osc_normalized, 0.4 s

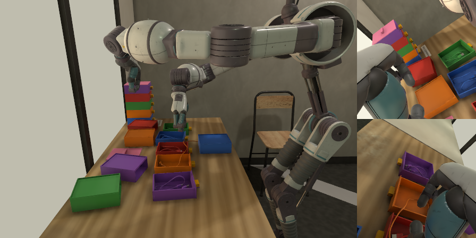R 609 194 136, -1 -1 -100, 17 98 -1, 16, tips 24 32 133, 26 83 135, 9 55 93. L 819 139 305, 0 0 -100, 2 100 0, 24, tips 24 -27 133, 25 -89 136, 9 -54 93. Base. Camera 589 1196 509, 3 -95 -31, -100 -3 -3

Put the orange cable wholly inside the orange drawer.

[-0.030, -0.131, -0.019, -0.012, 0.001, -0.453, 0.73, 0.000, 0.000, 0.000, 0.000, 0.000, 0.000, 0.000, 0.000, 0.000, 0.000, 0.000, 0.000, 0.000, 0.000, 0.000, 0.60, 0.000, 0.000, 0.000, 0.000, 0.000, 0.000, 0.000, 0.000, 0.000, 0.000, 0.000, 0.000]
